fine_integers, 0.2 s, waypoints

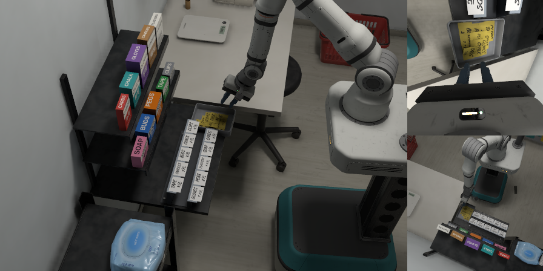R 519 -138 75, 40 -9 -91, 91 -9 41, 25. Camera 487 1201 1446, 6 -65 -76, -100 -9 0
51903,-13822,7506,20650,18493,3480,2500

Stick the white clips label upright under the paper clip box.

52388,-12591,9169,19638,17725,5098,2500
